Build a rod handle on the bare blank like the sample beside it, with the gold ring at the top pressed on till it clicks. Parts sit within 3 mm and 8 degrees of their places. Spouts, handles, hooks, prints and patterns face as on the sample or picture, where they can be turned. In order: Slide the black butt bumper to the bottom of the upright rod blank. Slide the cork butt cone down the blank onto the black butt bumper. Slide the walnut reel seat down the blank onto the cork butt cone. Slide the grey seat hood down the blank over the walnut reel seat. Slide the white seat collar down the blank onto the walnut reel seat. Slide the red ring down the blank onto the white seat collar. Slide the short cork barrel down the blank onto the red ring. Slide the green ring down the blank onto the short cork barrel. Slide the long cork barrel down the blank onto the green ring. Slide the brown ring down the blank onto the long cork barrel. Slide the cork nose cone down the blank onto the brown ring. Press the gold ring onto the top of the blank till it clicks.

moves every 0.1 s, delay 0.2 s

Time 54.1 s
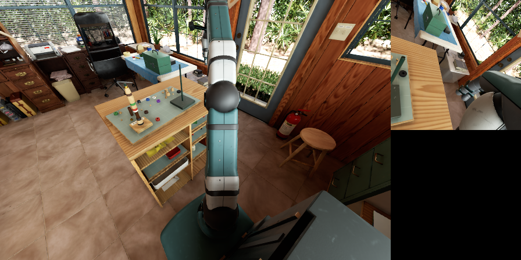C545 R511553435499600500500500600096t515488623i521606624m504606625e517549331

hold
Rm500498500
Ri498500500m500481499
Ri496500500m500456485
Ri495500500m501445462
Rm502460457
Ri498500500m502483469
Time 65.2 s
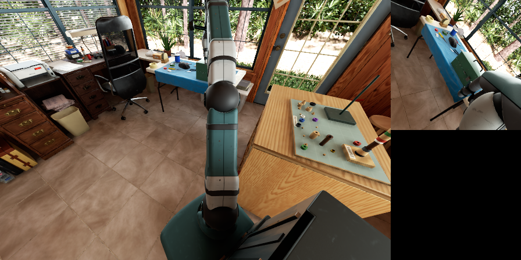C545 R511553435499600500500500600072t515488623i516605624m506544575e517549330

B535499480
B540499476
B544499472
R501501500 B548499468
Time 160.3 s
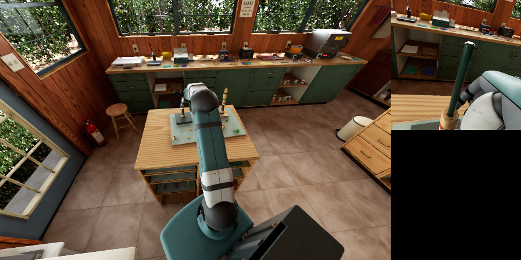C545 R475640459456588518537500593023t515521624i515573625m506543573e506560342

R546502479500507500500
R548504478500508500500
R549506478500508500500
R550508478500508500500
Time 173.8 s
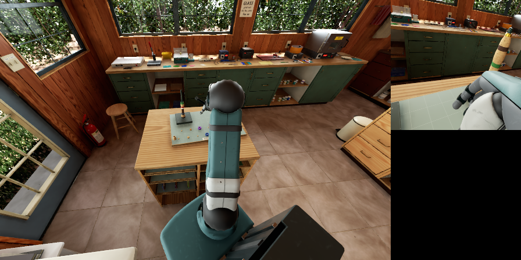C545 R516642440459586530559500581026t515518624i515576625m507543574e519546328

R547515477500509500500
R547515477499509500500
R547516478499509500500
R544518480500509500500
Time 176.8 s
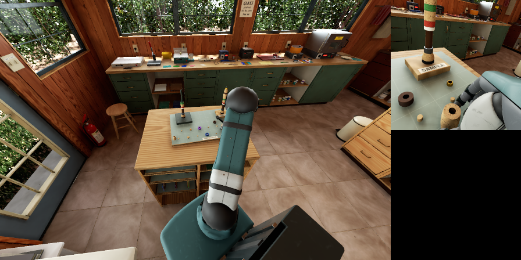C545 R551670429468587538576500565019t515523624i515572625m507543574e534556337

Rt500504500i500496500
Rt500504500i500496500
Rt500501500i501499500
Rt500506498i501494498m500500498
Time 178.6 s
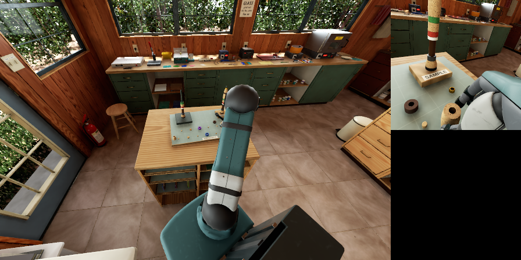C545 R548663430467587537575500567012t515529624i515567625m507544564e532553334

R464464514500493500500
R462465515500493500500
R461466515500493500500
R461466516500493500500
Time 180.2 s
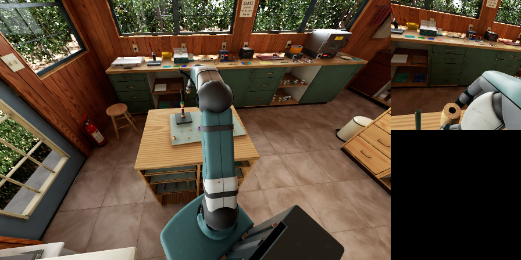C545 R485604455455587522543500590012t516529624i515566625m507545562e511547329

R492493502
R497498501
hold
hold
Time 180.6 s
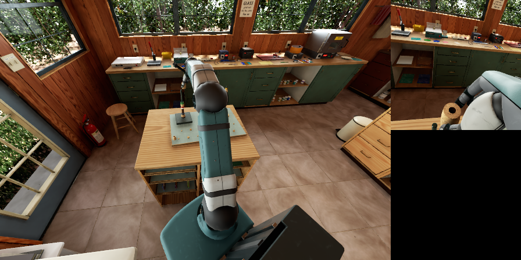C545 R479599457454587520541500591012t516529624i515566625m507545562e509549331

R493502503501499500500
R486503506501498500500
R487505506500498500500
R492506504
R496506502
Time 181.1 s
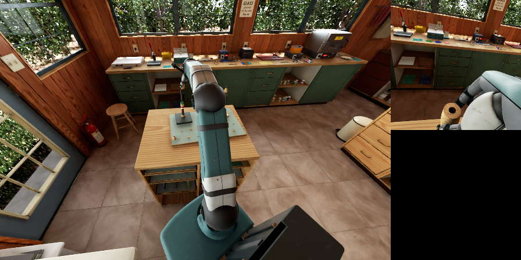C545 R476600458454586520540500592012t516529624i515566625m507545562e508551333

R498508500
R499510500
R500509500
hold
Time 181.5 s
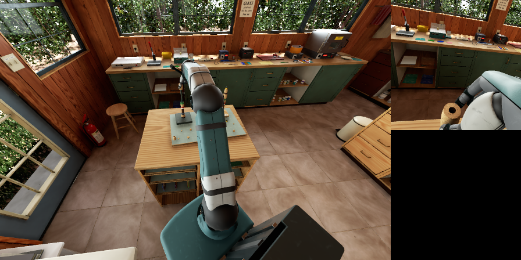C545 R474603459454587519539500592012t516529624i515566625m507545562e507552335

hold
hold
R500507500t501518494i502482494m500500501
R500514500t501521493i503479493
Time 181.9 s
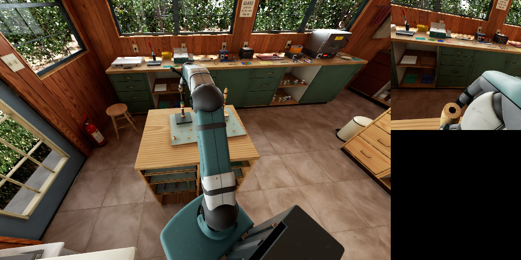C545 R474605459454586520539500592012t516529624i515566625m507545562e507552335

R500524500t501522493i503478493
R500532500
R500536500m500500499
R500537500
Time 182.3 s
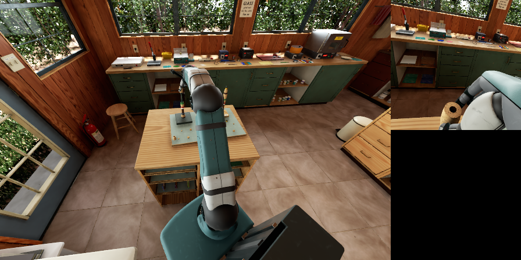C545 R474610459454586520539499592011t518529624i515566625m507545563e507553336

R500536500
R500532500
R500524500
R500516500t499522493
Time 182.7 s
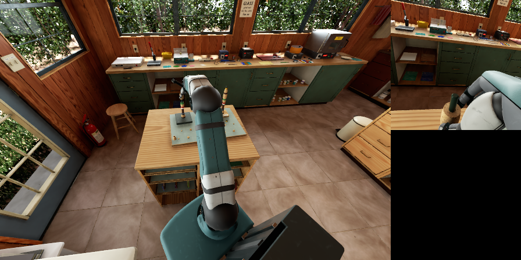C545 R474623459454586520539499592011t518529624i515566625m507545562e506555338

R500509500
R500505500
hold
hold
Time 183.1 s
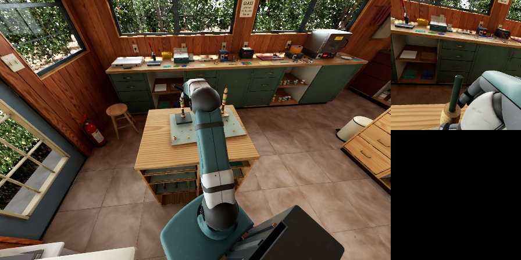C545 R474630459454586520539500592012t517529624i515566625m507545562e506557339

R500502500t499511497i502489497
R500501500t500501500i500499500
Rt500498500i500502500
Rt500496500i500504500
Rt499491500i500508500m500499503
Ri500508500m500499506
Rt498495500i500504500
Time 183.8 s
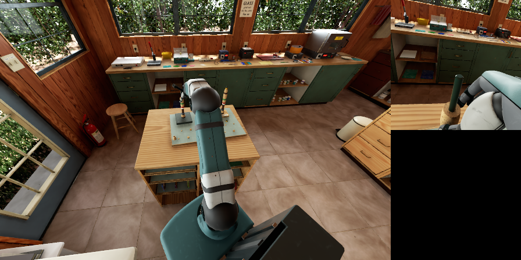C545 R474630459454587519539500592016t517526624i515569625m507545562e506557339

Rm500500506
R501499500m499500506
R506499498
R514499495500502500500t500501500m500500503
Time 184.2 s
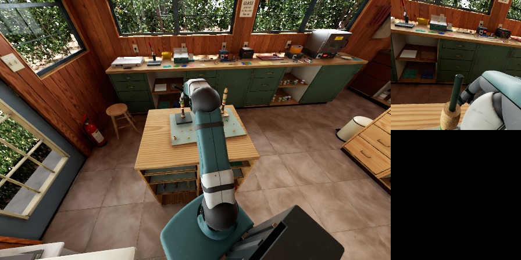C545 R474630459454587519539500592026t516519625i515575625m507544569e506557339

R526501490500504500500i500499500
R537504486500505500500
R545508484500507500500
R548512484500508500500
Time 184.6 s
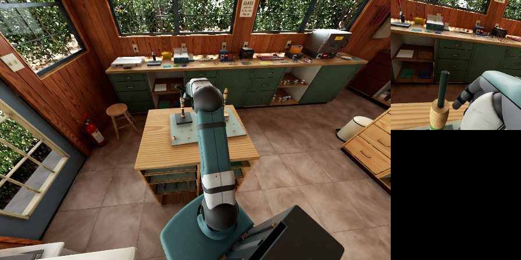C545 R480630457454587521542500591025t515520625i515575625m506544574e508554337

R547516485500508500500
R547518486500508500500
R547520487500508500500
R548521487500508500500
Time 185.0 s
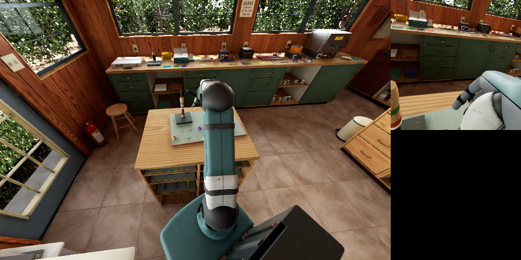C545 R500635450457586526551500586024t515520625i515575625m507544574e515550332

R547522487500509500500
R547523487500509500500
R546525487500508500500
R545525488500508500500
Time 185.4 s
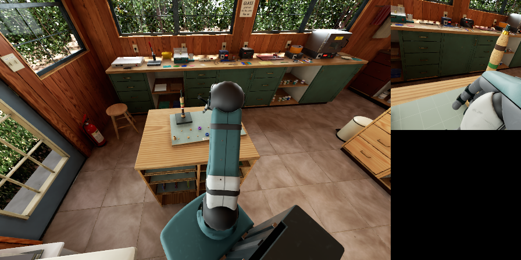C545 R520644445460586532562500579024t515520625i515575625m507544574e521549332

R542526491500508500500
R536526493500507500500
R524521497
R511515501
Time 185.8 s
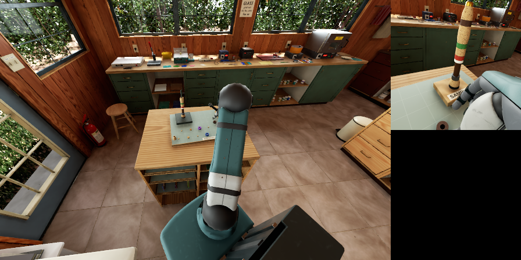C545 R539655440464586537571500570024t515520625i515575625m507544574e528552334

R504508502
R502502501500500500500
hold
R500500499
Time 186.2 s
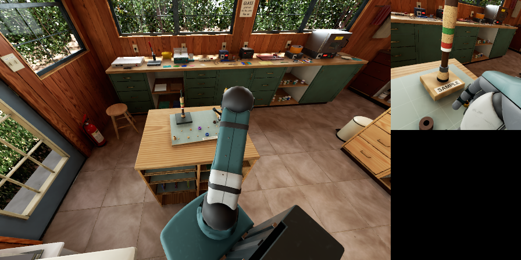C545 R545662440465586538573500568024t515520625i515575625m507544574e531556338

R499501500
R497503503
R493505506500499500500
R487509512500497500500
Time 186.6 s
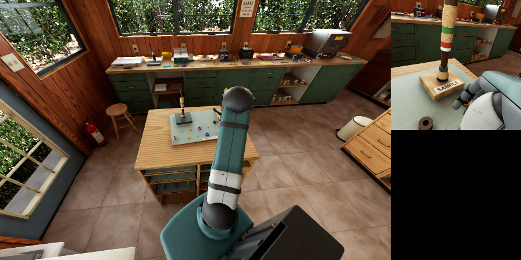C545 R545662440465586538573500568024t515520625i515575625m507544574e531556338

R483513517500496500500
R486518514
R490518509500498500500
R495514504
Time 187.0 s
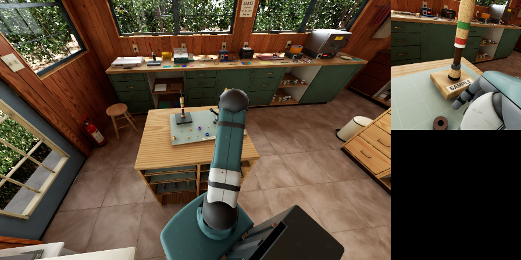C545 R539667445464586536570500571024t515520625i515575625m507544574e529560342

R499510501
R500506500
hold
Rt499505500i500495500
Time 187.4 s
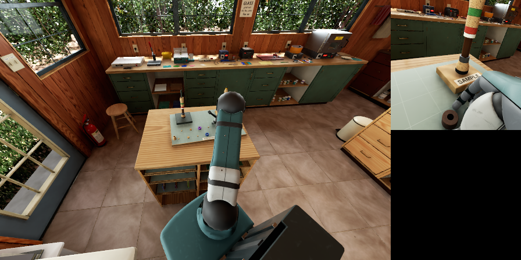C545 R538673447463586536570500572025t516520625i515575625m507544574e529565346

hold
Ri500495500
Rt500506500i500495500
Ri500495500
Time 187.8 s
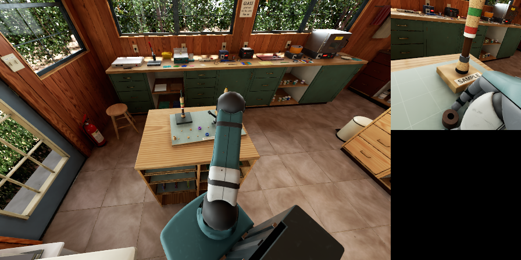C545 R537672447463586536570500572021t515521625i515570625m507544574e529565346

Rt500507499i500495500
Rt500508499i500495500
Ri500495500
Ri500495500
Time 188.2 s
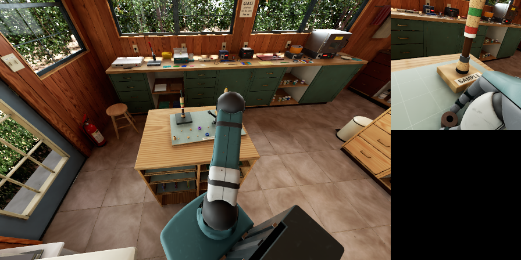C545 R537672447463586536570500572015t516524625i515565625m507544574e529565346

Ri501496499
Rt500510497i502491497m500500497
Rt500515496i502488496
Rm500500497
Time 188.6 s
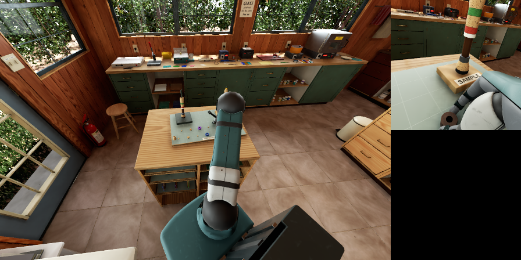C545 R538672447463586536570500572013t516526625i515563626m507544574e529565346

Rt500515496i502488496m500500497
Rm500500497
Rm500500497
hold
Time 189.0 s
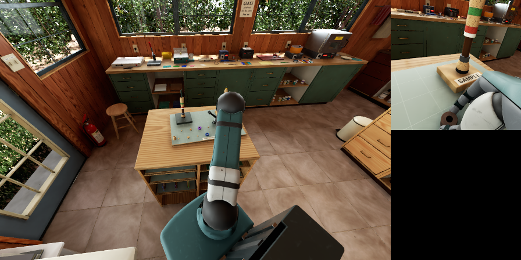C545 R537673447463586536570500572011t516527624i516562625m507544570e529565346

R501500500m500500497
R501494500
R500486501t500512497i501489497m500500497
R492476501500499500500t501508498i500493498m500500497
R483468503500497500500t501507499i500494499m500501498
